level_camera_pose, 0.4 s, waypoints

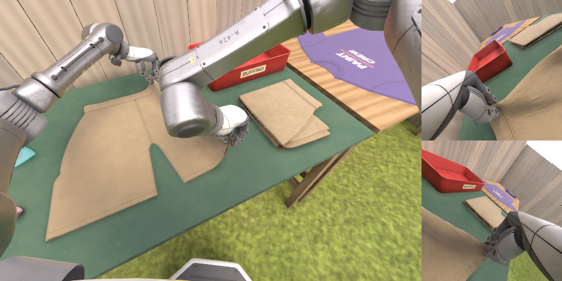R 52 428 350, 11 99 9, 77 -14 62, 0, tips 16 38 134, 25 53 135, 7 54 136, -11 51 132. L -225 470 687, 12 99 8, -81 14 -57, 2, tips 16 -35 135, 25 -53 135, 7 -55 136, -11 -52 132. Base. Head 6 52. Camera 542, 0 79 62, 100 0 0
R513607337511599509577486562000t500500500i500500500m500500500r500500500 L444618422512599508419514443002t500500500i500500500m500500500r500500500 B500500500 E500500

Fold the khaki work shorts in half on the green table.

R507600335515598512575480564000t504532486i495481491m499489494 L440615420515598511420519443000t505464485i495519491m498510494
